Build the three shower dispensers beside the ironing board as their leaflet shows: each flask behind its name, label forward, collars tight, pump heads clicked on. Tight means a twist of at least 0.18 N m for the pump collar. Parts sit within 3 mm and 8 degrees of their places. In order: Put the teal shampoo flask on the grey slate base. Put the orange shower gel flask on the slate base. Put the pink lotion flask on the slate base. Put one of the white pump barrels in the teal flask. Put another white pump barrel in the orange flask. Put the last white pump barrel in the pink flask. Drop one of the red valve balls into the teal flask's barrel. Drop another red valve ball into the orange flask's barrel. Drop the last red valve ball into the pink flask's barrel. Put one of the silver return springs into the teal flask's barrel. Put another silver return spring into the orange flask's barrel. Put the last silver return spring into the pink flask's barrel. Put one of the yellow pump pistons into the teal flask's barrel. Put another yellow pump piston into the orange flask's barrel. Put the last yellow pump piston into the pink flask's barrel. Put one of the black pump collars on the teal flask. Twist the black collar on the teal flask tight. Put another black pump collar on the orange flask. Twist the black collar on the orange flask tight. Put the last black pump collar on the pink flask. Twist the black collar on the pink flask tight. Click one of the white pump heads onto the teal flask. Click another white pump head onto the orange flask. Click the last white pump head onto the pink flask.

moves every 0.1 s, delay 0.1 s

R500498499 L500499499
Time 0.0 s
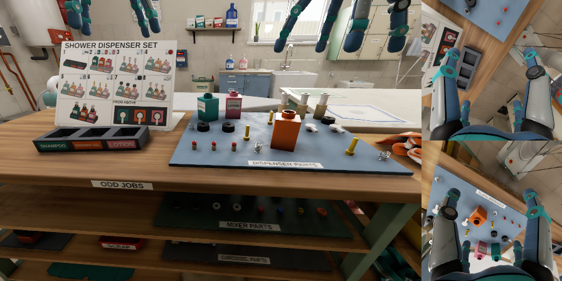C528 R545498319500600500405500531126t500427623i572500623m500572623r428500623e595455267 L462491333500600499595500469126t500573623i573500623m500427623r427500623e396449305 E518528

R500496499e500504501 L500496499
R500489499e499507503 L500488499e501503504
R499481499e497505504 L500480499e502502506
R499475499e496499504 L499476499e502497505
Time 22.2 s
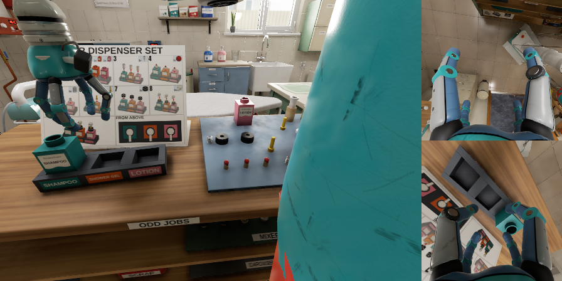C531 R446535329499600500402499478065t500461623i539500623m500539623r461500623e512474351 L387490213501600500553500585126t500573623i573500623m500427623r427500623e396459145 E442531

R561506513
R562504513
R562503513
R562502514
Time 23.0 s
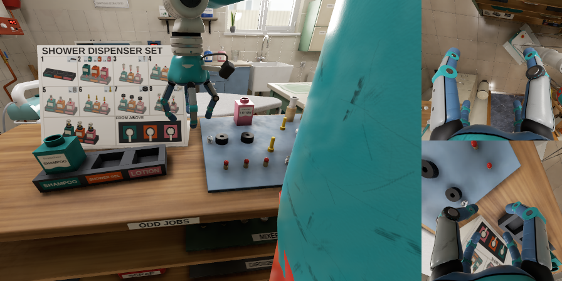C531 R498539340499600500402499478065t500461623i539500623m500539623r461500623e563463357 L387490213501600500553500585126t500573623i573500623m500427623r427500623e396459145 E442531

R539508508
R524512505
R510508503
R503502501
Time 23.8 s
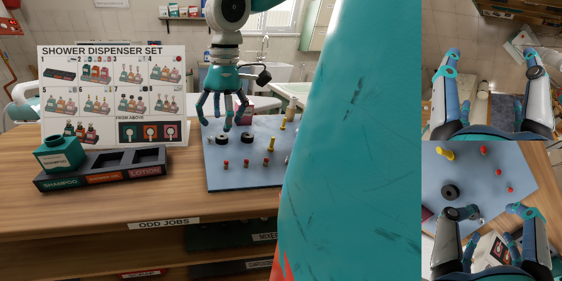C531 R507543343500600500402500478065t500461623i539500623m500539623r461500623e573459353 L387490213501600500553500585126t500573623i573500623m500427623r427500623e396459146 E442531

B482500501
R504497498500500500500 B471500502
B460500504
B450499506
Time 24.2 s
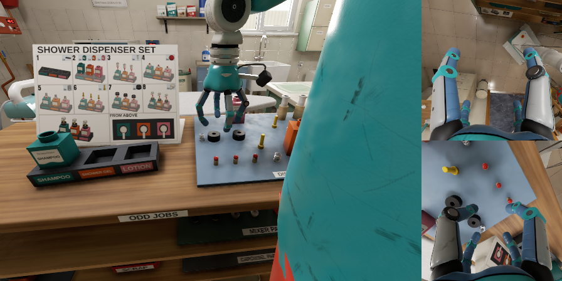C531 R508543343500600500402500478065t500461623i539500623m500539623r461500623e571459354 L387490213501600500553500585126t500573623i573500623m500427623r427500623e394459147 E442531

B443499507
B438499506
B435499505
B436500505
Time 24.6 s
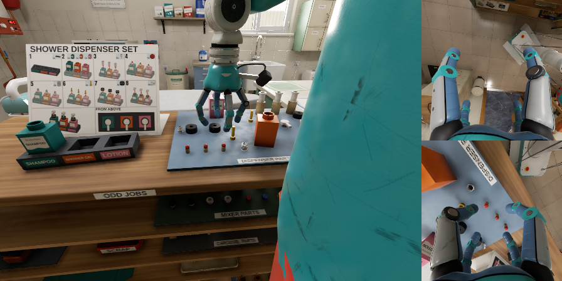C531 R508543343500600500402500478065t500461623i539500623m500539623r461500623e570459355 L387490213501600500553500585126t500573623i573500623m500427623r427500623e393459147 E442531

R500499499 B440500504
B447500505
B455499505
B465499505
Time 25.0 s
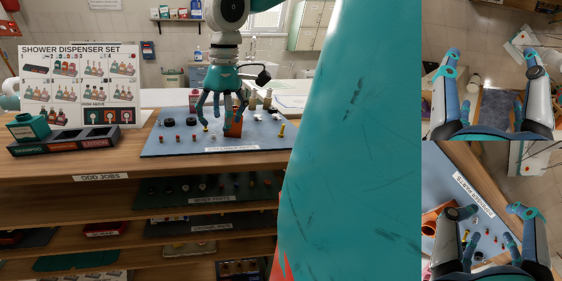C531 R507543343500600500402500478065t500461623i539500623m500539623r461500623e572459353 L387490213501600500553500585126t500573623i573500623m500427623r427500623e396459146 E442531

B477500503
hold
B507500507
B524500515
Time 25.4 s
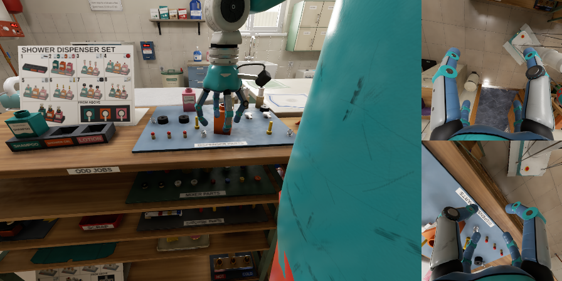C531 R507543343499600500402499478065t500461623i539500623m500539623r461500623e571459354 L387489213500600500553500585126t500573623i573500623m500427623r427500623e395459146 E442531

B538500523
B548500530
L499499500 B552501535
R500499500 B549501532
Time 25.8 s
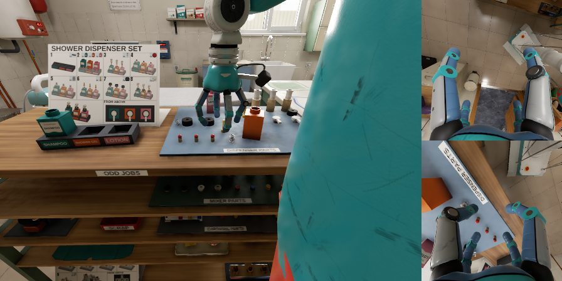C531 R507543342500600500402500478065t500461623i539500623m500539623r461500623e577459351 L387490213501600500553500585126t500573623i573500623m500427623r427500623e397459145 E442531

B540502522
R502498499 B526503511
L505497498 B513504495
R506497497 B513504477
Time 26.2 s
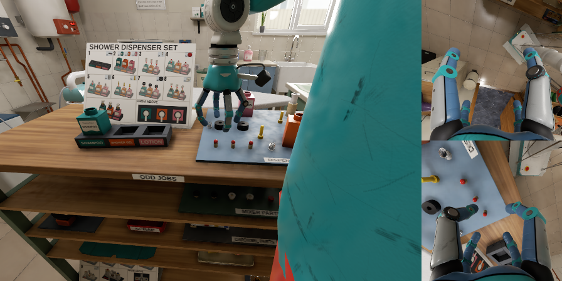C531 R508543343500600500402500478065t500461623i539500623m500539623r461500623e573459353 L388490213501600500553500585126t500573623i573500623m500427623r427500623e397459145 E442531

B524503464
R497501502 L495501504 B534502444
R495502504 B541501427
R501500501 B542500419
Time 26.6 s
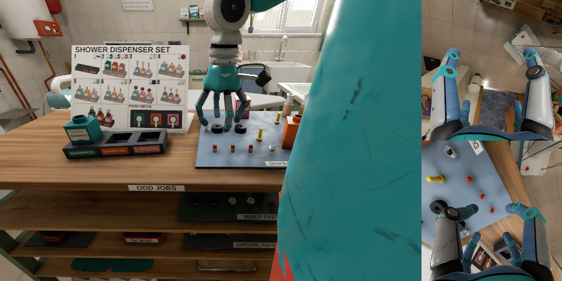C531 R508543342500600500402500478065t500461623i539500623m500539623r461500623e574459353 L387490214501600500553500585126t500573623i573500623m500427623r427500623e397459145 E442531

L504497498 B538498427
B529495450
R499499501 L500499500 B517493474
hold
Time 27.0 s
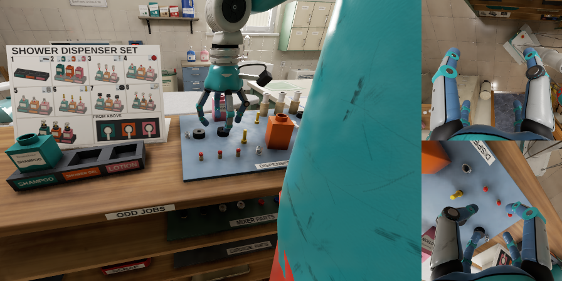C531 R508543342500600500402500478065t500461623i539500623m500539623r461500623e574459352 L387490214501600499553500585126t500573623i573500623m500427623r427500623e397459145 E442531

R502497497 L504497494
hold
hold
hold
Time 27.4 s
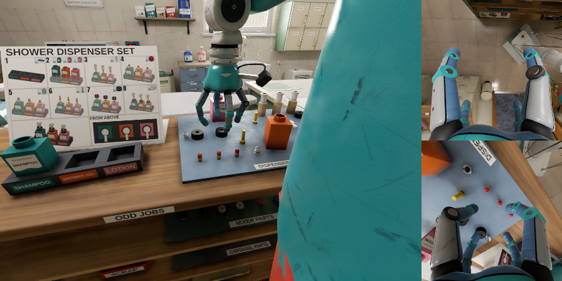C531 R508543343500600500402500478065t500461623i539500623m500539623r461500623e573459353 L387490213501600500553500585126t500573623i573500623m500427623r427500623e396459145 E442531

hold
hold
hold
hold
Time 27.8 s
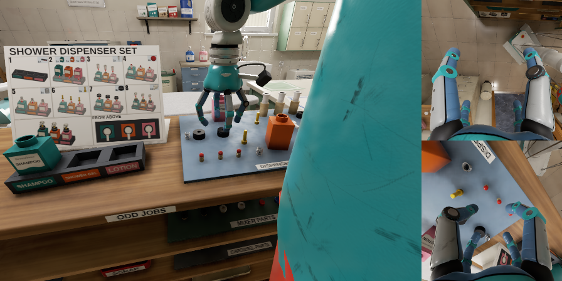C531 R508543343500600500402500478065t500461623i539500623m500539623r461500623e573459353 L387490213501600500553500585126t500573623i573500623m500427623r427500623e396459145 E442531

R500497500 B500500500
R504486500
R512475502500502500500
R528476507500506500500
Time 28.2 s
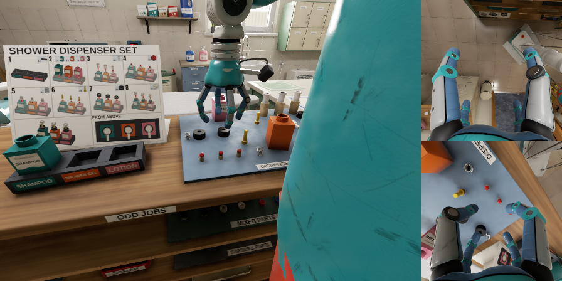C531 R510538343500600500402500479065t500461623i540500623m500539623r461500623e576455351 L387490213501600500553500585126t500573623i573500623m500427623r427500623e396459145 E442531

R545483512500510500500
R557492515500514500500
R561498515500515500500
R559501515500514500500
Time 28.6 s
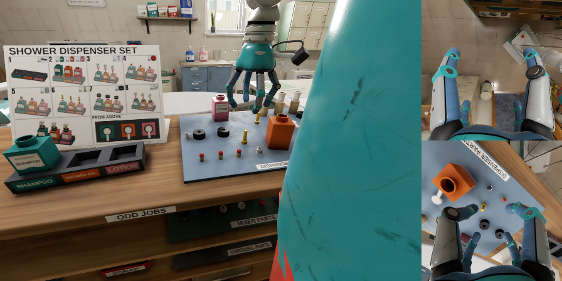C531 R535534350500600500400500501065t500461623i540500623m500539623r461500623e591440336 L387490213501600500553500585126t500573623i573500623m500427623r427500623e396459146 E442531

R553502515499512500500
R540508511499508500500
R525512507500504499500
R511509503
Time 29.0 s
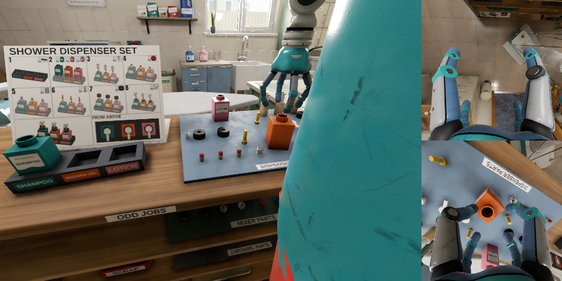C531 R549537354500600500401500511065t500461623i540500623m500539623r461500623e595434328 L387490213501600500553500585126t500573623i573500623m500427623r427500623e396459146 E442531

hold
hold
hold
R500507499t500496500i504500500m500504500r496500500
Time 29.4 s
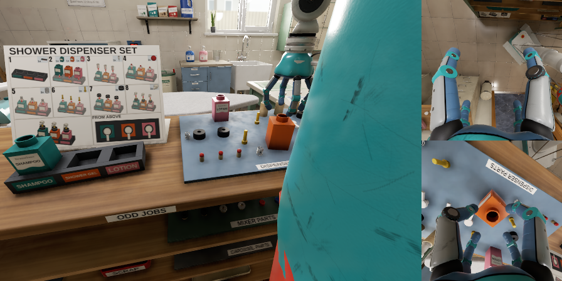C531 R550538354500600500401500511065t500461623i540500623m500539623r461500623e595434328 L387490213501600500553500585126t500573623i573500623m500427623r427500623e396459146 E442531

R500515500
R499519500t500496500m500504500
R500519500r498500500
R500517499t500499500
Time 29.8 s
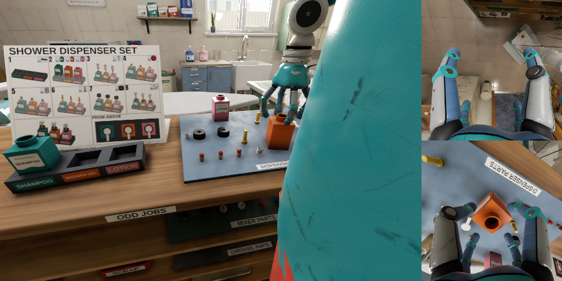C531 R550546354501600500401501511073t500456623i543500623m500543623r457500623e593438333 L387490213501600500553500585126t500573623i573500623m500427623r427500623e396459145 E442531

R500513499
R500507500
R501501500
hold
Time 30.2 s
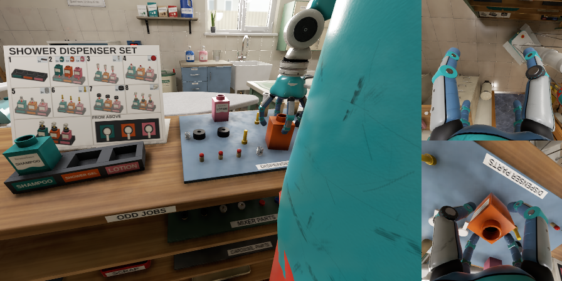C531 R550550354501600500401501511074t500456623i543500623m500544623r457500623e592440335 L387490213501600500553500585126t500573623i573500623m500427623r427500623e396459145 E442531

hold
Rt500504500i496500500m500496500r504500500
R500499500t500505500i495500500m500495500r505500500
Rt500505500i495500500m500495500r505500500
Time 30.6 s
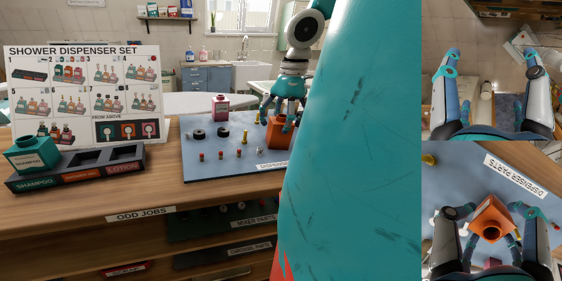C531 R550550354501600500401501511069t500459623i541500623m500541623r459500623e592440335 L387490213501600500553500585126t500573623i573500623m500427623r427500623e396459145 E442531

Rt500505500i495500500m500495500r505500500
Rt500505500i495500500m500495500r505500500
Rt500505500i495500500m500495500r505500500
Rt500505500i495500500m500495500r505500500
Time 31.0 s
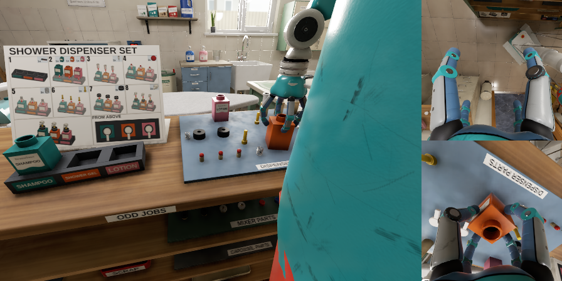C531 R550550354501600500401501511057t500465623i535500623m500536623r465500623e591440335 L387490213501600500553500585126t500573623i573500623m500427623r427500623e396459145 E442531

Rt500506500i495500500m500495500r505500500
Rt500501500i498500500m500495500r505500500
Rt500504499i494500499m500494499r506500499
Rt500511496i484500495m500485495r515500495
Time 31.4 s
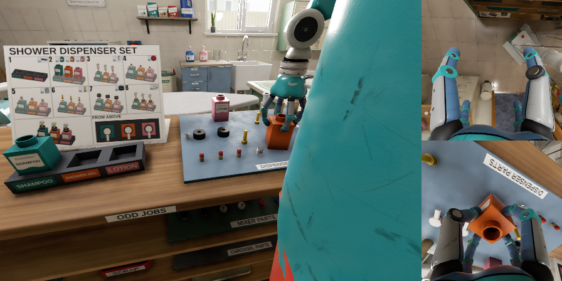C531 R550550354501600500401501511053t500467624i534500623m500533624r467500624e592440335 L387490213501600500553500585126t500573623i573500623m500427623r427500623e396459145 E442531

Rt500518494i475500491m500476491r524500491
R500496500t500519493i474500490m500475490r525500490
R497485499t500518493i475500490
R491474497500502501500e508493488
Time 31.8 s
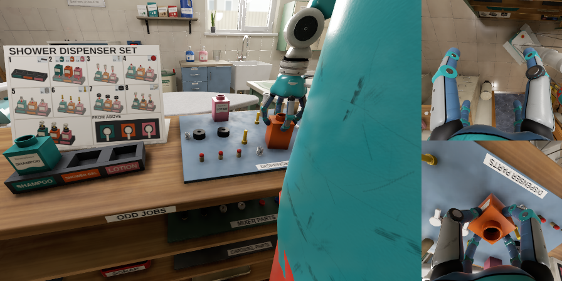C531 R549547354501600500401501511050t500469623i532500623m500532623r468500623e592439334 L387490213501600500553500585126t500573623i573500623m500427623r427500623e396459145 E442531

R476468494500505501500
R461468491500509500500
R449474489500513500500
R442481488500515500500
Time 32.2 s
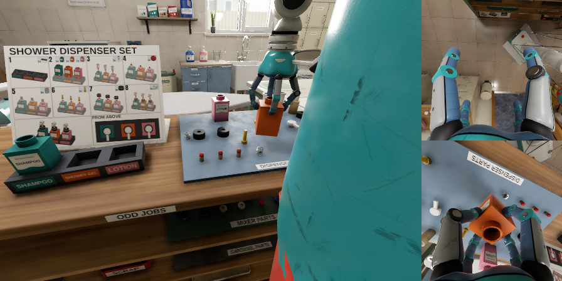C531 R530534350500600500403500526050t500469623i532500623m500532623r468500623e592440336 L387490213501600500553500585126t500573623i573500623m500427623r427500623e396459146 E442531

R439485488500516500500
R438487488500517501500
R438490487500519501500
R438492486500520500500
